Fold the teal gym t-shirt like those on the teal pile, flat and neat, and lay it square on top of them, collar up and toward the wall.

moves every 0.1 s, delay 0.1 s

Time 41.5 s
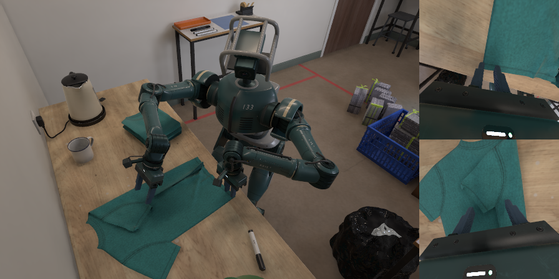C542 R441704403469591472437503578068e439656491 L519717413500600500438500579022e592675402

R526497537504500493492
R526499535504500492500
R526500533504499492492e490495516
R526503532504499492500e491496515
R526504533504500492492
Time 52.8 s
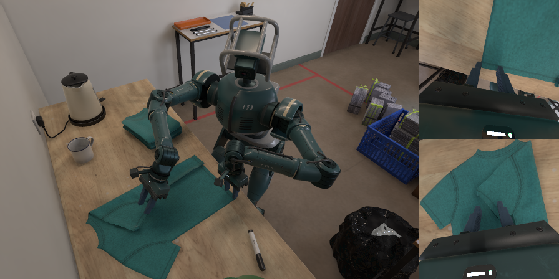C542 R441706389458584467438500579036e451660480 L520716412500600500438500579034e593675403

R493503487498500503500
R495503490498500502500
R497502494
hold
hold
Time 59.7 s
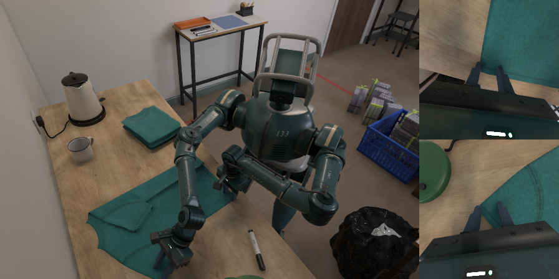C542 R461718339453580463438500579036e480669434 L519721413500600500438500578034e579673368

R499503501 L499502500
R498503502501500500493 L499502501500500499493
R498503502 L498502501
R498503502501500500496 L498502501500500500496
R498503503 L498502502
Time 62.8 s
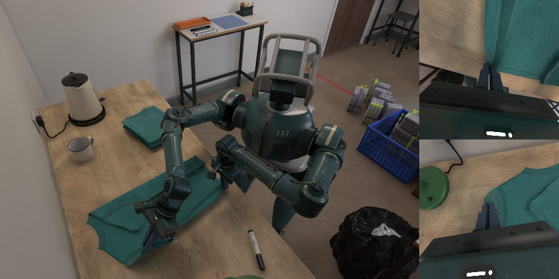C542 R451699353453580463438500578004e468656447 L514715419500600500438500578005e572669372

R484488521 L494496508
R482490522 L493496508
R481492523 L493497508
R481495524 L493498508
R481498524 L493498508
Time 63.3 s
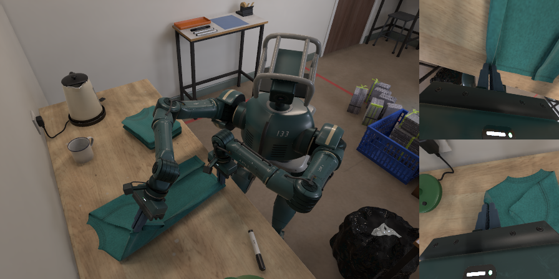C542 R442693364453580463438500578004e459652458 L511712423500600500438500578005e568667375

R481501524 L494499509
R482504523 L494500509
R483506522 L493501508
R483508521 L494502508
R484510520 L494503508
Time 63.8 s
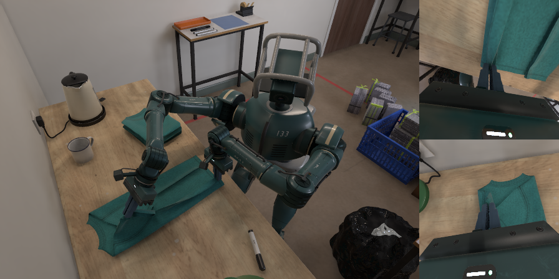C542 R432693376453580463438500578004e452653471 L507712428500600500438500578005e564667379

R485513519 L495504507
R486514517 L495504506
R487515516e494503515 L496504505
R490516514e495503513 L496504504
R492515512e495506511 L497504504
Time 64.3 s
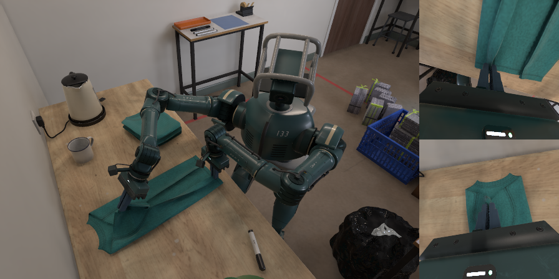C542 R425700385453580463438500578004e447656480 L505714431500600500438500578005e561667381

R492516510 L497504504
R493516508 L498505503
R495515507 L498504503
R496514506 L498504502
R496513505 L498504502
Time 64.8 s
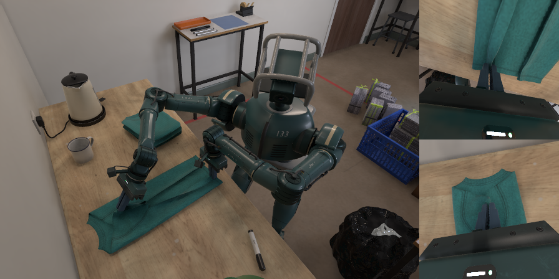C542 R421708390453580463438500578004e445660485 L503716433500600500438500578005e559669382

R497512503 L499504501
R498511502 L500503501
hold
R500502501
L500500500
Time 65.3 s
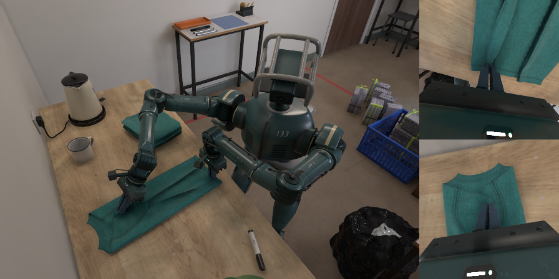C542 R419714392453580463438500578004e444662487 L503718434500600500438500578005e558669383

hold
hold
hold
R498500501500500500522 L499500502500500500521
R497500503 L497500503
R496501505 L496500505
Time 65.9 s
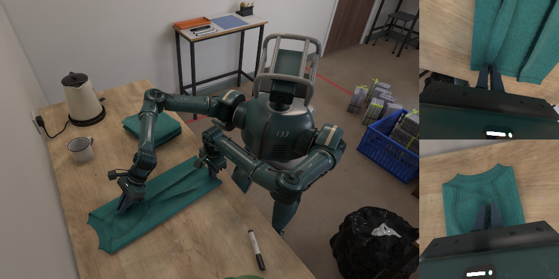C542 R419713392453580463438500578014e444662487 L503718434500600500438500579011e558669383

R496501506 L496500505
R495501506 L495500506
R494500507 L495500506e495496506
R494499507 L495499506
R495497507 L496498505
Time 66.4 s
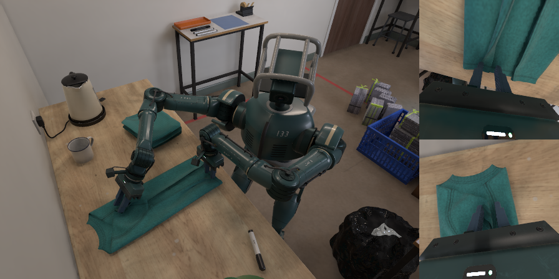C542 R417714395453580463438500578026e443663490 L500718437500600500438500578026e556669386

R497494504 L497495504
R499491501 L499492502
R502489498 L501490498
R504489496 L503490496
R503492496 L503493497
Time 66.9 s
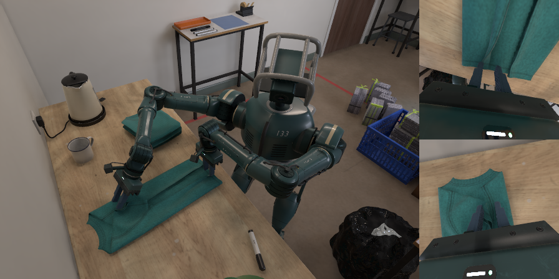C542 R416710396453580463438500578026e443662492 L499714438500600500438500578026e555667387

R501497498
L500500500
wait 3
R501500499 L500500499
R502500496 L501500497 B499499498
R504500491500499500500 L503500495500499500500 B498498495
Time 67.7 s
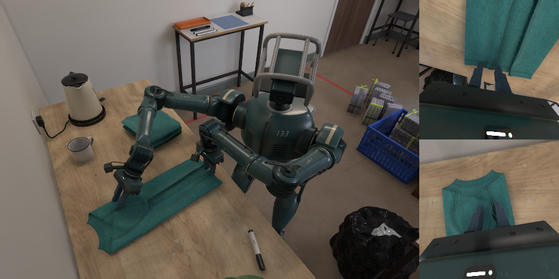C542 R417708395453580463438500578026e443661491 L500713437500600500438500578026e555666387

R506500487500498500500 L504500493500498500500 B498497492
R508500484500498500500 L505500490500498500500 B497496489
R510500480500498500500 L506500487500497500500 B496495487
R511500477500497500500 L507500485500497500500 B495494485
R513500474500496500500 L508500484500497500500 B495493483
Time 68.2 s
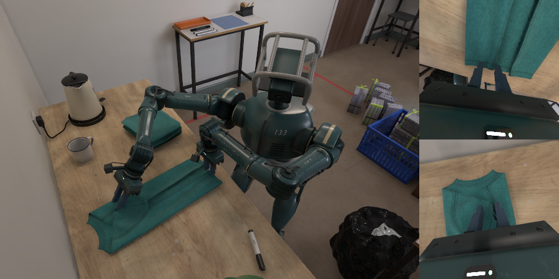C542 R417709395453580463438500579026e444660490 L500713437500600500438500578026e555667386

R515500470500496500500 L509500481500496500500 B495492481
R516500468500496500500 L510500480500496500500 B494492479
R517500466500495500500e510499472 L510500479500496500500 B493491478
R518500465499495500500e511499470 L511500478500495500500 B493491477
R518500464499495500500e512500469 L511500478499495500500 B493491476
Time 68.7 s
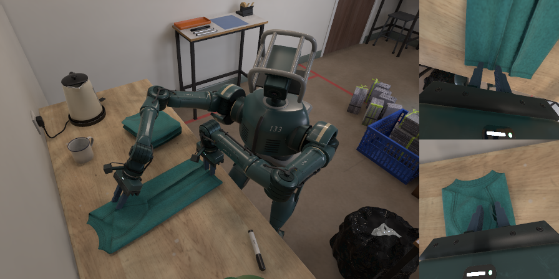C542 R417709395453580463438500578026e447660490 L500713437499600500438499579026e554668384

R518500463500495500500 L511500477500495499500 B493491475
R519500463500495500500 L511500477500495499500 B492490475
R519500464500495501500 L511500477500495500500e519499485 B492490476
R518500464500496501500 L511500477500496500500e519497486 B493491477
R518499465500496500500 L511500478500496500500e519499486 B493491477
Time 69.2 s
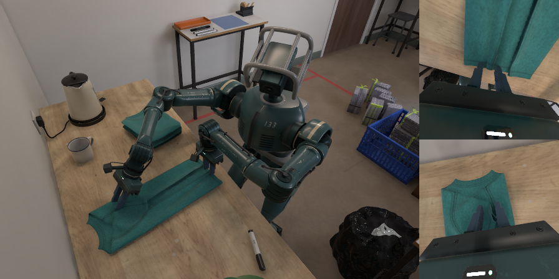C542 R416709396453580463438500578026e452661490 L500713437500600500438500578026e552668384

R517500466500496500500 L510500479500496500500 B494491478
R515500470499496500500 L509500481500496500500 B494492479
R514499471499496500500 L509500482500496500500 B494493481
R513500474500496500500 L508500483500496500500 B495493483
R512500477500497501500 L507499486 B496494485
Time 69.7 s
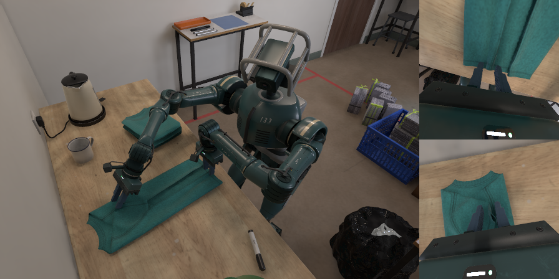C542 R416709396453580463438500579026e460665489 L499713437500600500438500579026e552669384

R509500481500498500500 L505500488500498500500 B496495487
R508500484500498500500 L505501490500498500500 B497496490
R506499489 L504500493 B498497493
R503500493499499500500 L502500496 B499498495
R501501496
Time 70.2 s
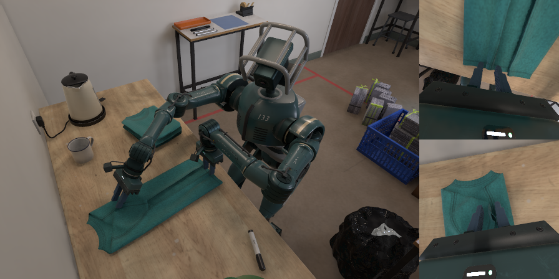C542 R416708396453580464438500579026e466667487 L499713438499600500438499579026e552669384

hold
L500500499500499500500
hold
L500500500
hold
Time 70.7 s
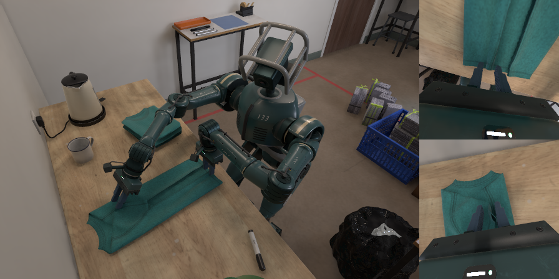C542 R416709396453580463438501579026e466668487 L499713437500600500438499579026e552669384

hold
R502499504500502499500 L500499499500502500500
R504498508500504498503 L500499498500505501503
R506497511500505497500 L500498497500506501500
R507497511500506496500 L501498497500507501500
R507497512499507495500 L501498497500508501500
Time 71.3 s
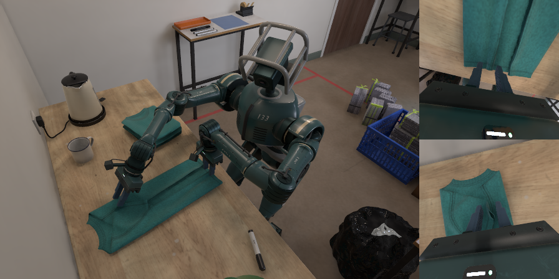C542 R417708399454581465442502582029e464666490 L499712437499600500443499582029e552669384

R508497514499508495500 L501498497500509501500
R509496516500508495500 L500498497500510501500
R511497516500509495503 L500498497500510501503
R512496517499510494500 L501498496500511501500
R512497518499510493504 L501497496500512501500
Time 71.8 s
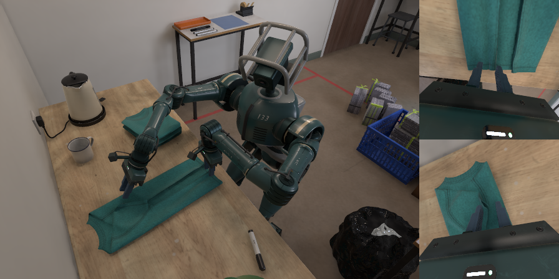C542 R422706406456585470455507589030e461662496 L499711435497600501457498590032e554670383

R513497519500510493500 L501498496500512502500
R514497519500511493500 L501498496500513502500
R515497520500512493500 L501498496500514502500
R516498520499512493500 L501498496500514501504
R517498520499513492500 L501499496500514501500
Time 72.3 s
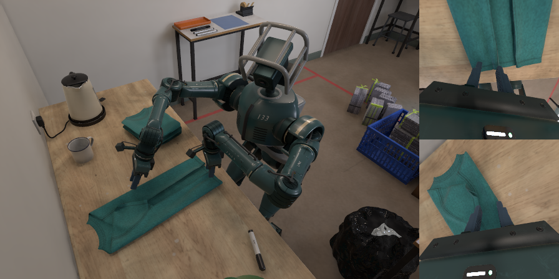C542 R429705416461589477474513596034e458658503 L500710433494600502479497598032e556671381

R518499520500513492503 L501500497500515502500
R519499520500513492500 L501500497500515502500
R520499520499513492500 L501499497500515502500
R521500519499513491500 L500499497500516502500
R521501518499514491500 L500500498500516502503
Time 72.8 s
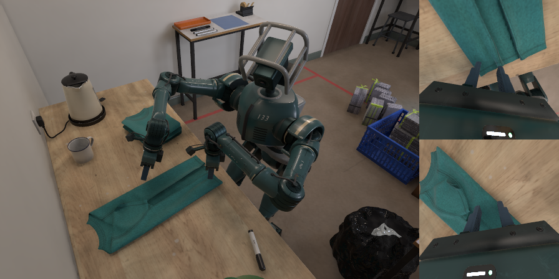C542 R438704426469594483499517599037e455655510 L501710431492600504505496600036e559673380

R522501517500514491500 L501500498500515502500e506500497
R523501517500513492504 L501500498500513502500
R523501517500513492500 L501501498500513501500
R522502516499514492500e498495512 L501502498500513501500
R523503516499514491500 L501502498500513501500
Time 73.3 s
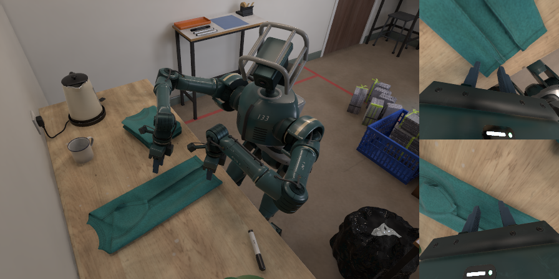C542 R450704435480597488525517595041e454654516 L501710430490599506531497595039e561674378

R523504516499513492500 L501502499500512502504
R523505515499512492500 L501503499500511502500
R522505514500512492503 L501503499500511501504
R522505513500512492500 L501503499501511501500
R521505513499511493504 L501503499501511501500
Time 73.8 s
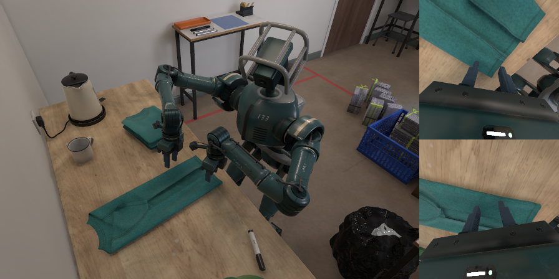C542 R462706443492599490549513586041e452653522 L501711430490599509551498586043e562676377

R520506512499511493500 L501503499500511501500
R520506512500510493500 L501503500500510501503
R519506510500510494500 L501504500500509501500
R518505509500509495500 L501504500500509502500
R517505509499508495500 L501503500500508501500
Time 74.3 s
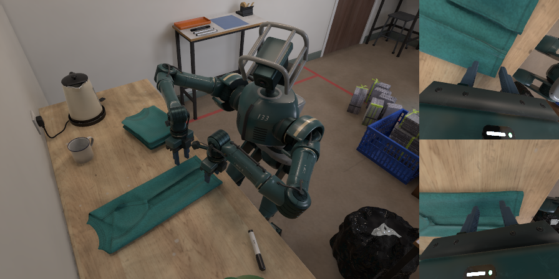C542 R472709449501599489566507575045e450655527 L502713429490599511566498575046e564679377

R516505508499508495500 L501503500500507501500
R514505507500507495500 L501503500500507501500
R513505506500506496500e500499504 L501503500500506501500
R511504505500506496500 L500502500500505501500
R510503504500505497500 L500502500500505500500
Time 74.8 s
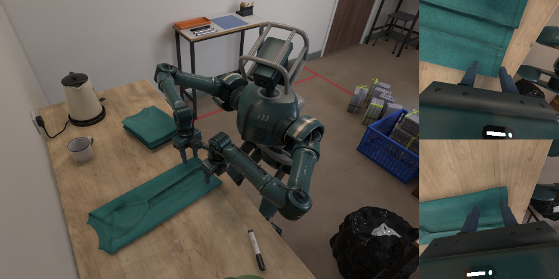C542 R480712453508599488576502566045e450656530 L502714429489599513576500565046e565680376

R506502502
R502501501 L500501500500501500500
hold
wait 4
L500500499
hold
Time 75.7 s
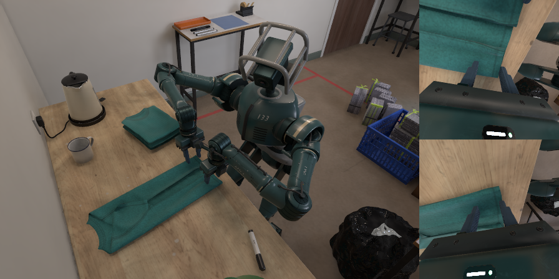C542 R482713454510599487578500562045e450656531 L502715429489599513578500562046e565681376

hold
hold
R500501500 L500501500
R500503500 L500502500
R500506501 L500505499
R499507501 L500507499
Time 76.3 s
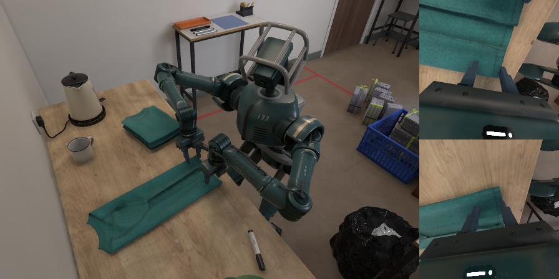C542 R482714454510599487578500562045e450656531 L502716429489599513578500562046e565681376

R499508501 L500508499
R499509502 L501508500
R499509502 L501508499
R499508502 L501507499
R499506501 L500506499
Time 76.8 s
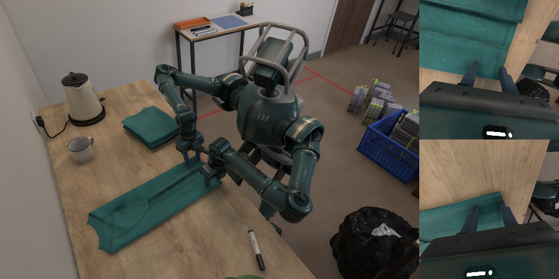C542 R482718455510599487578500562045e449658532 L503720429489599513579500562046e566683376

L500505499
R500503500
hold
hold
R500502501500500499496 L501503500500500500494
R501502502500500499490 L502503501500500500490
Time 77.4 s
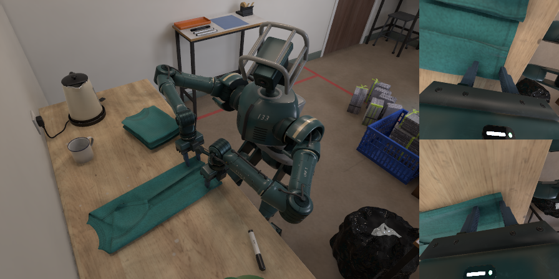C542 R482719455510599487578500562045e449659532 L503720429489598514578500562046e566684376

R502503502 L502503502
R503503502500500500495 L502503502500500499493
R503502502 L503503503
R502502502500500500495 L503503502500500500495
R503503502 L503503502
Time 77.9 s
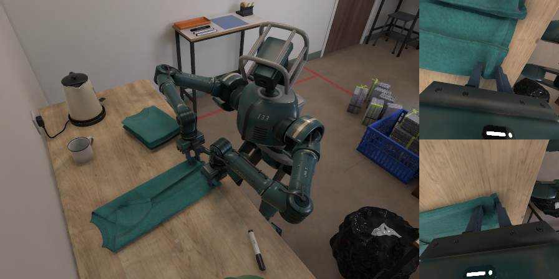C542 R483719456511599486578500562027e449659533 L504720429489599513578500562026e566684376

R503503502500500500495 L503503502500500500495
R503502503 L503503503
R502502503501500500494 L503503502500500499495
R503503503 L503503503
R503503502501500500492 L503503502500500499492
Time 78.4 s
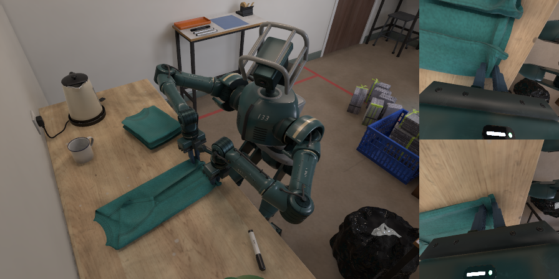C542 R484719457510599486578500562016e449658533 L505720430489599513578500562016e567684375

R503502502500500500492 L503503503500500500492
R503503502500500500495 L503503502
R502503502 L503503502
hold
L501503501
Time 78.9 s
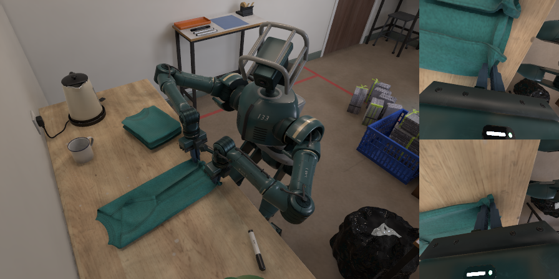C542 R485719458510599486579501562007e449658533 L506720431488598513578501562008e567684375

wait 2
R502500502 L502500502
R503497503 L503497503
R504494504 L505494504
R505491504 L505491504e500492499
R506488504e501496502 L505488504500501500495e500490500
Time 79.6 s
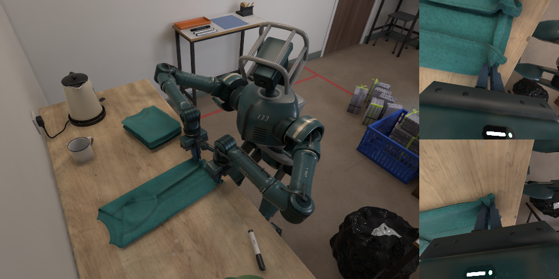C542 R486717459510599487578500562007e449658534 L508719432489599513578500562007e567683375

R506487504e503491503 L506487505
R506487505 L506487505
R507486505 L507486506
R507485506 L508485506
R508483507 L508483507
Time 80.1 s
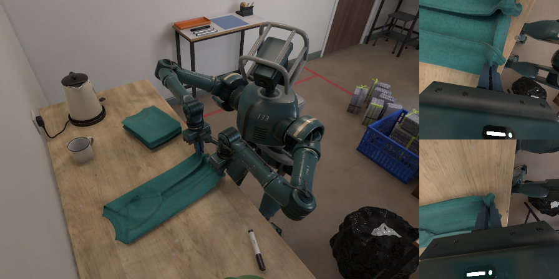C542 R490710462510599487578500562007e450654535 L511712435489599513579500562004e567679375

R508482507 L508482507
R508482506 L509482507
R508482506 L509482506
R508482506 L508482506
R507481505 L507481506
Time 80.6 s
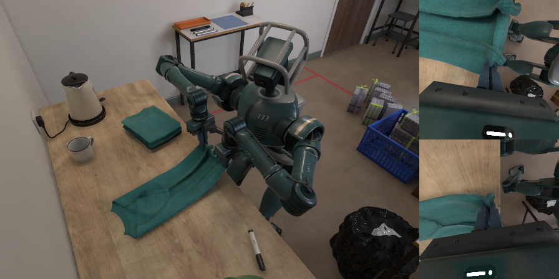C542 R494701465510599487578500562007e452650538 L515703438489599513579501562004e567674376

R506480505 L506480505
R506480504e506489504 L506480505
R505481504 L506481505
R505481504 L505481504e500486503
R505481503 L504481503e504480503
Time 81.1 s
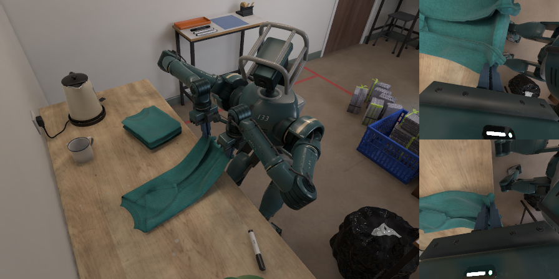C542 R497691468510599487578500562007e454645539 L518692441489599513579500562004e565668377

R504482503 L504482503e507478503
R504483503 L504483503e505482503
R503485502 L504485503e502488503
R503486502 L503485503
R502487502 L502487502
